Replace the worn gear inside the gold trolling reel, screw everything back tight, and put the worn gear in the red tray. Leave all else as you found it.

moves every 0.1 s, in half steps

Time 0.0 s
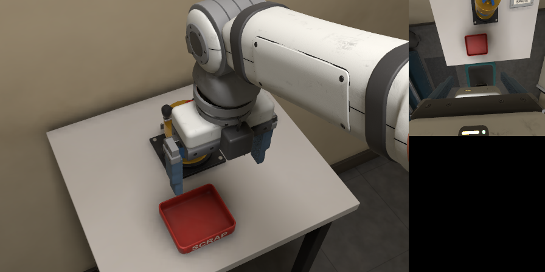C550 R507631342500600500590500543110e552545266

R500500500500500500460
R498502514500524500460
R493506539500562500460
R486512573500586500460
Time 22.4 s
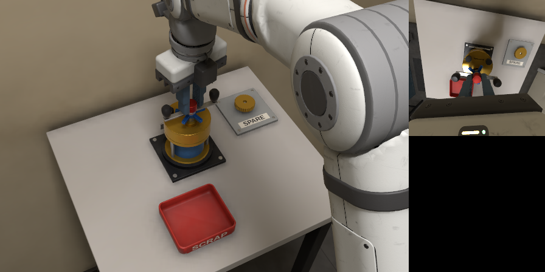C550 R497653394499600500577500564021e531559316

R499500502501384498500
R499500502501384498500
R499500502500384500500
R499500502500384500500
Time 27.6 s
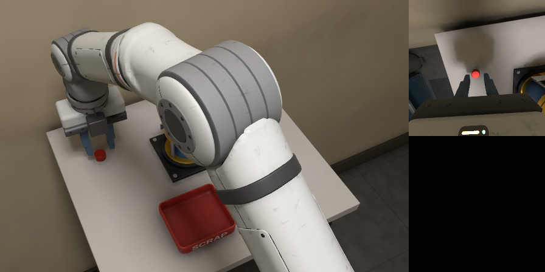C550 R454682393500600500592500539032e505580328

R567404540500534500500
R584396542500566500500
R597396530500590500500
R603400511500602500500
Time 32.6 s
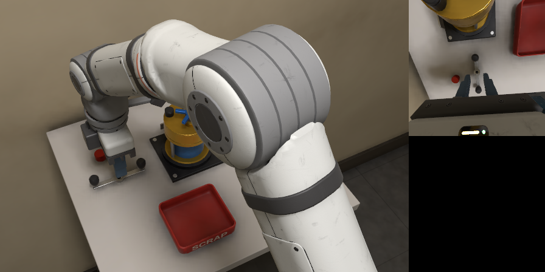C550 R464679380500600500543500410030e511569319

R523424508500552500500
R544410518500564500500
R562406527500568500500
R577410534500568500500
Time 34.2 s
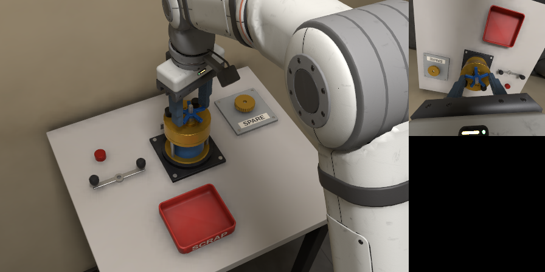C550 R497658394500600500428500430054e530561317

R500500500500500500490
R500500500500500500490
R500500500500500500490
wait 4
R500500500500450500500
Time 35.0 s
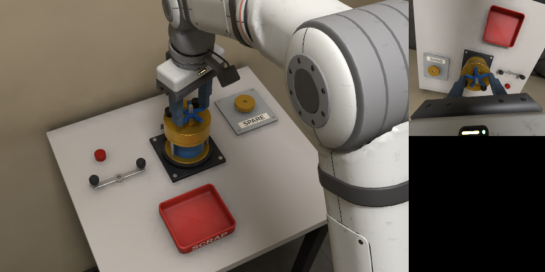C550 R497658394500600500431500427054e530561317

R500500500500402500500
R500498500500382500500
R500498500500380500500
R500498500500380500500
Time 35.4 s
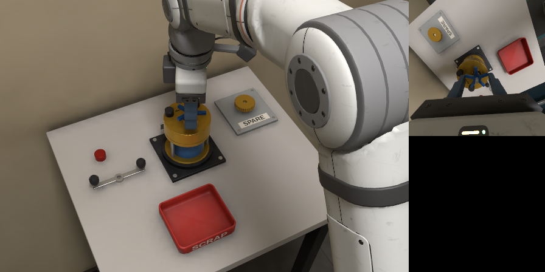C550 R497658394500600500511500401054e530560317

R500498500500382500500
R500498500500382500500
R500498500500380500500
R500498500500380500500
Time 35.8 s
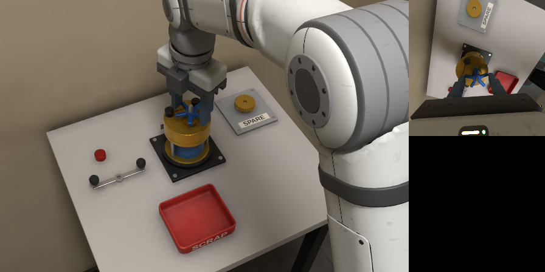C550 R497658394500600500584500445054e531560317

R500498500500382500500
R500498500500382500500
R500498500500382500500
R500498500500382500500
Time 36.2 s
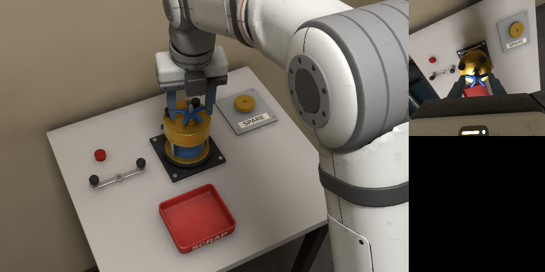C550 R497658394500600500596500530054e531560317

R500498500501380498500
R500498500501380498500
R500498500500382500500
R500498500500382500500
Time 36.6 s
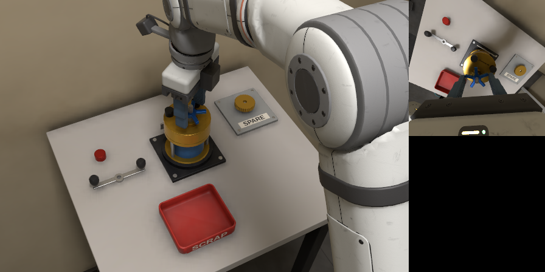C550 R497658394500600500548500588054e531560317

R500498500500382500500
R500498500500380500500
R500498500500380500500
R500498500500382500500
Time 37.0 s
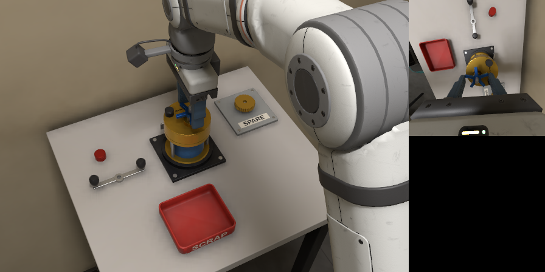C550 R497658394500600500452500588054e530561317

R500498500500382500500
R500498500500382500500
R500498500500382500500
R500498500500380500500
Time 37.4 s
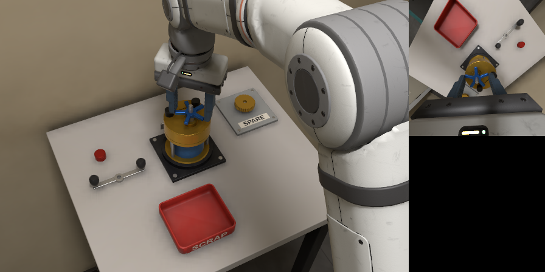C550 R497658394500600500405500530054e530561317

R500498500500388500500
R500498500500430500500
hold
R500498500500496500500
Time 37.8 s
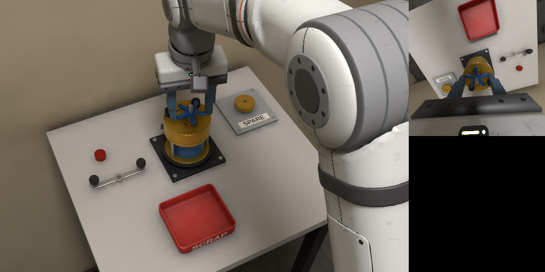C550 R497658394500600500403500477054e530560317

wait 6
R499496502
hold
hold
R499496502500500500512
hold
hold
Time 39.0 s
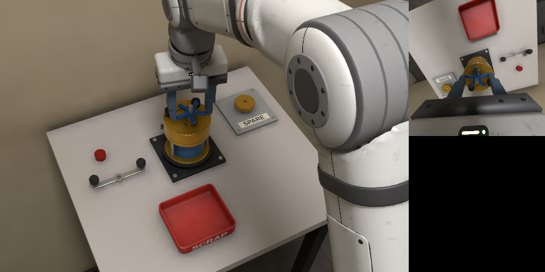C550 R497658394500600500403500477056e530561317

R500498500
hold
hold
R500500500500526500500
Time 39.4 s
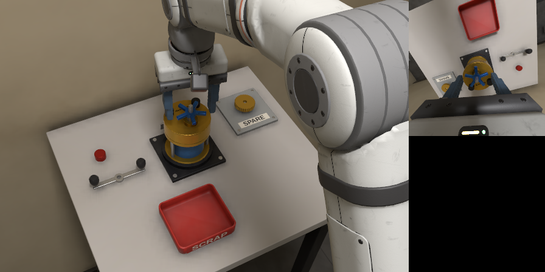C550 R497657394500600500403500477066e530561317

R500500500500570500500
R500500500500600500500
R501500498500610500500
R501500498500612500500
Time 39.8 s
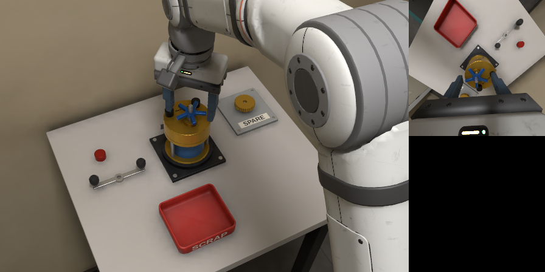C550 R497658394500600499408500540066e530561317

R500498500500612500500
R500498500501612498500
R500500500501612498500
R500500500500612500500
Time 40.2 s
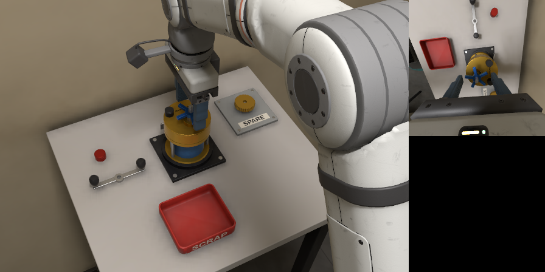C550 R497657394500600500468500595066e530560317

R500500500500612500500
R500500500500612500500
R500500500502612501500
R500500500502612501500
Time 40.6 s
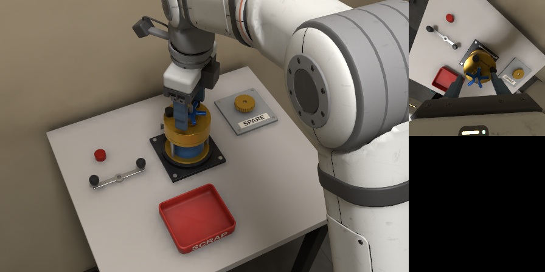C550 R497658394500600500549500587066e530560317

R500500500500612500500
R500500500500612500500
R500500500500612500500
R501498498500612500500
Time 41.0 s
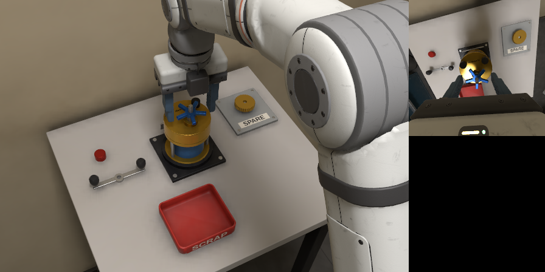C550 R497658394500600500597500522066e530560317

R501500498500612500500
R500500500500612500500
R500500500500612500500
R500500500502600501500
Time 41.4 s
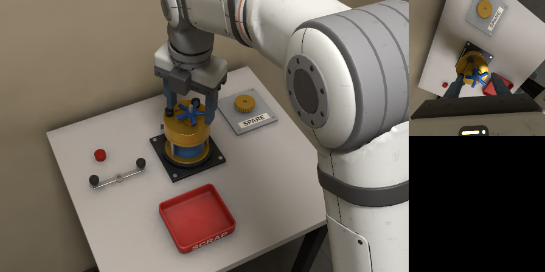C550 R497658394501600500588499452066e530561317

R500500500502580501500
R500498500500552500460
R500498500500524500460
R500500500500506500460
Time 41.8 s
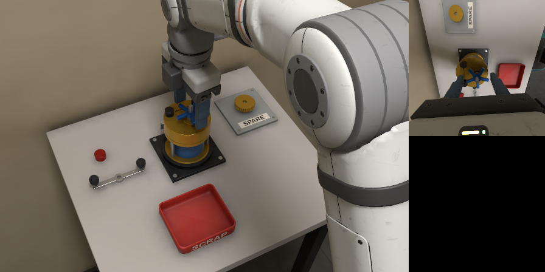C550 R497658394500600500552500415058e530561317

R500500500500500500460
R500500500500498500490
R500500500500498500490
R500500500500474500490
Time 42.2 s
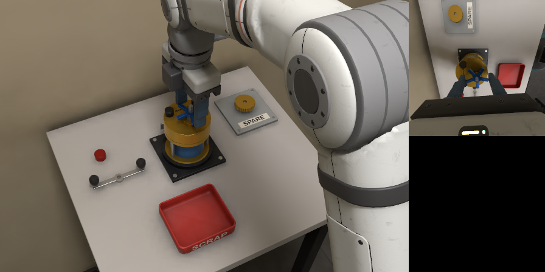C550 R497658394501600500552500415054e530561317

R500500500500428500500
R500500500500394500500
R499500502499382502500
R499500502500382500500
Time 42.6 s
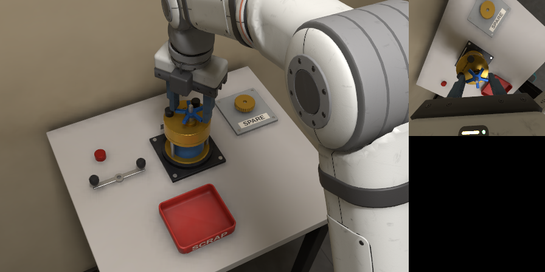C550 R497658394500600500590500456054e530560317

R499500502500382500500
R499500502500382500500
R499500502500382500500
R499498502500382500500
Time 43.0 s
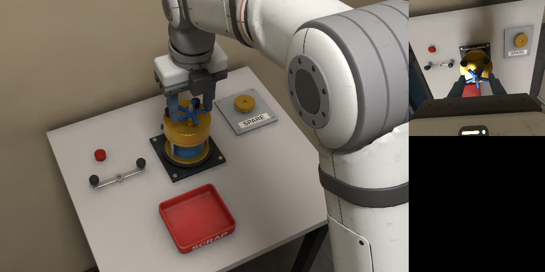C550 R497658394500600500591500541054e530560317

R499498502500382500500
R499498502500382500500
R499498502500382500500
R499498502500382500500
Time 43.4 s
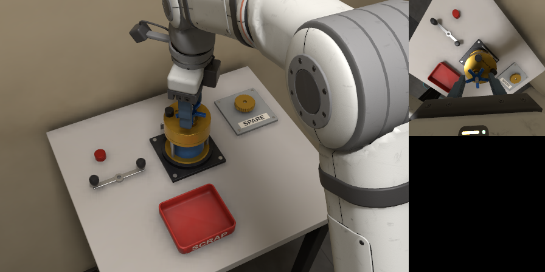C550 R497658394500600500516500599054e531560317

R500498500500382500500
R500498500500380500500
R500498500500380500500
R500498500500382500500
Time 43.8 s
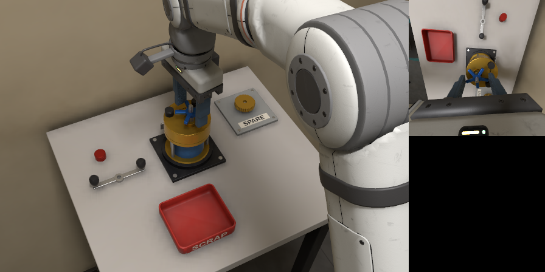C550 R497657394500600500433500575054e531560317

R500498500500382500500
R500498500500382500500
R500498500500382500500
R500498500501408498500
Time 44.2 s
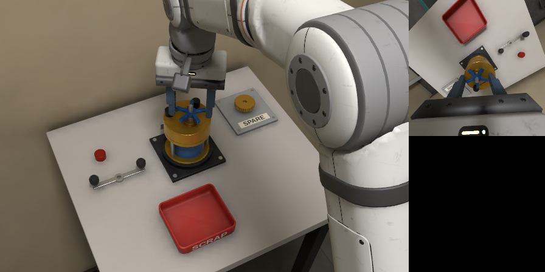C550 R497657394499600500400499497054e531560317

R500498500501454498500
hold
hold
R500498500500500500512
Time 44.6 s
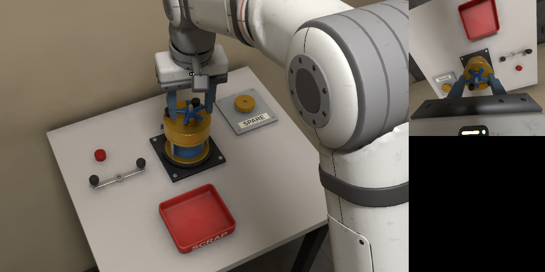C550 R497657394500600500403500477054e531560317

hold
hold
hold
hold
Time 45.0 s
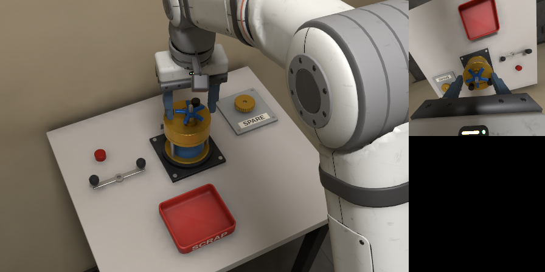C550 R497657394500600500403500476066e531560317

hold
R500500500500508500500
R500500500500548500500
R500500500500588500500
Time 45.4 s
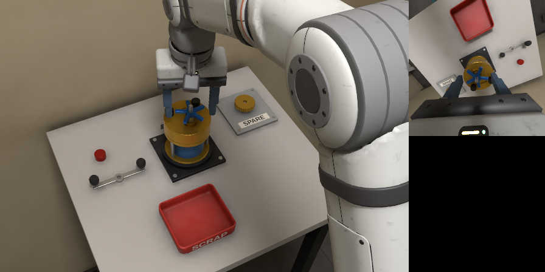C550 R497657394500600500400500500066e531560317

R500500500500608500500
R500500500500612500500
R500500500500612500500
R501500498500612500500
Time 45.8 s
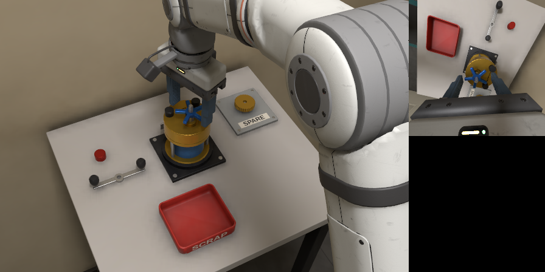C550 R497657394500600500432500574066e531560317

R501500498500612500500
R500500500500612500500
R500500500500612500500
R500500500500612500500
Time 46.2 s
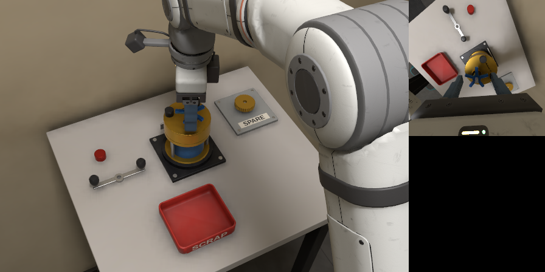C550 R497658394500600500499500600066e530560317

R500500500500612500500
R500500500500612500500
R500500500500612500500
R500498500500612500500
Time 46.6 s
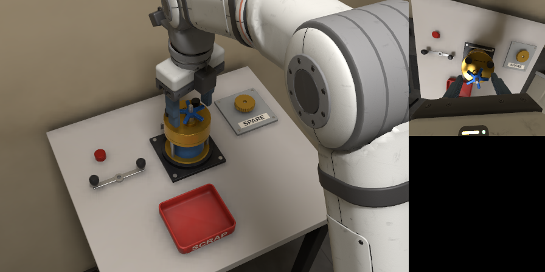C550 R497658394500600500573500568066e530560317

R500500500500612500500
R500500500500612500500
R500500500500612500500
R500500500502612501500
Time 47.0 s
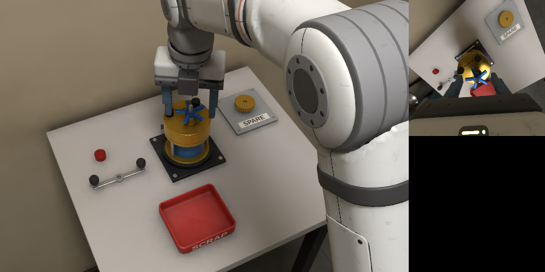C550 R497658394500600500598500481066e530561317

R501500498502612501500
R501498498500608500500
R500498500500590500500
R500500500500568500460
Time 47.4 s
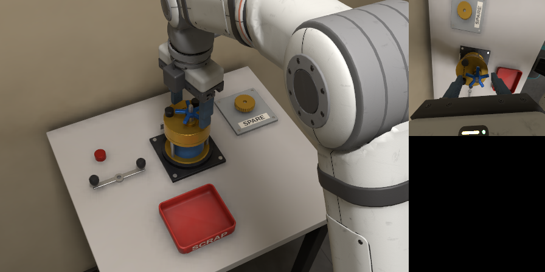C550 R497658394501600500561500421066e530561317

R500500500500538500460
R500500500500512500460
R500500500502500501460
R500500500502500501460
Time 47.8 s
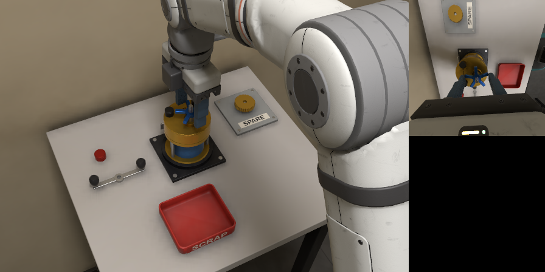C550 R497658394501600500552499415054e530561317

R500500500500500500490
R500500500502492501490
R500500500501450503490
R500500500499406502500
